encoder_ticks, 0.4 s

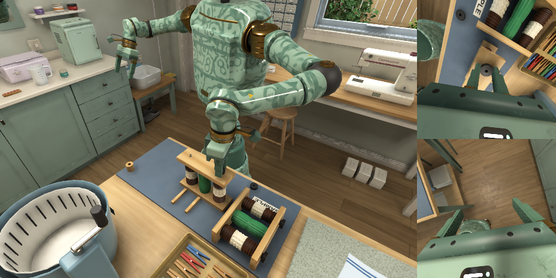R joints 56 65 -49 131 96 -105 -100, 434 -270 220, 43 8 -90, 19 -98 0, 110. L joints 81 77 -83 98 118 -103 -6, 419 466 165, 0 0 -100, 85 52 0, 26. Torso joints 417. Base. Camera 728 828 650, -46 -64 -62, -81 59 0
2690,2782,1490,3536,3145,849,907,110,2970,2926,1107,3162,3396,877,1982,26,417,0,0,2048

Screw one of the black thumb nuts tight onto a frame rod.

2689,2783,1491,3535,3145,851,906,110,2922,2922,1163,3162,3393,861,1419,0,417,0,0,2048
